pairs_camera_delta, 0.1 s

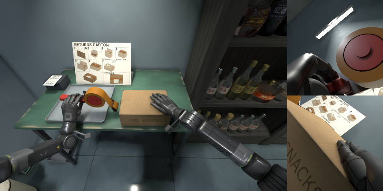R 91 95 704, -25 37 89, -48 -85 22, 28, tips 50 105 74, 27 143 97, 4 153 102, -17 144 97, -40 123 85. L -341 16 679, 7 -65 76, -7 75 65, 16, tips 15 -30 124, 21 -60 125, 4 -61 125, -13 -62 121, -25 -62 108. Base. Head 3 41. Camera 1364, 0 -72 -69

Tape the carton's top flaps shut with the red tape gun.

R: position x=+2 y=+10 z=+7 rotation rx=-1.7 ry=+0.9 rz=-1.0 grip=-3 thumb thumb_x=+1 thumb_y=-1 thumb_z=+1 index index_x=+0 index_y=-4 index_z=+5 middle middle_x=+1 middle_y=-5 middle_z=+5 ring ring_x=+0 ring_y=-3 ring_z=+4 little little_x=+0 little_y=+0 little_z=-1 | L: position x=+0 y=+2 z=+3 rotation rx=-0.4 ry=+0.5 rz=-0.7 grip=-15 thumb thumb_x=+4 thumb_y=-42 thumb_z=-22 index index_x=-1 index_y=+16 index_z=-7 middle middle_x=+0 middle_y=+11 middle_z=-5 ring ring_x=+1 ring_y=+5 ring_z=-1 little little_x=+1 little_y=+4 little_z=-1
